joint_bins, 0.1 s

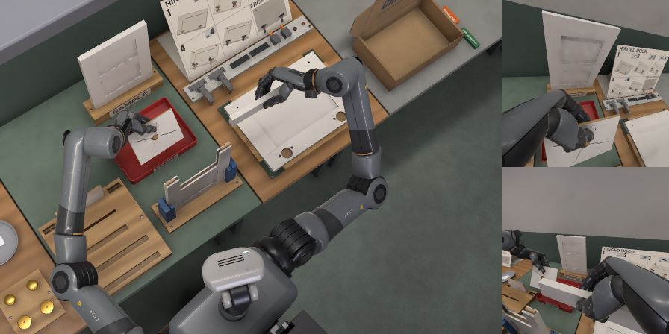R joints -17 68 60 98 -72 92 -164, 382 -440 360, 10 61 -78, 99 -12 4, 9, tips 17 33 123, 25 59 124, 6 58 124, -13 57 121. L joints 74 17 -39 65 -106 75 -116, 566 -198 245, -43 -62 -66, -89 16 42, 0, tips 17 -38 123, 24 -55 124, 6 -53 124, -13 -52 121. Torso joints 566. Base. Camera -44 216 1929, 19 -30 -94, -70 -71 8

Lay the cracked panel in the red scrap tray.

128 128 128 128 128 128 128 0 128 128 128 128 128 128 128 128 128 128 128 128 126 122 126 113 131 126 120 1 128 128 128 128 128 128 128 128 128 128 128 128 128 128 128 128
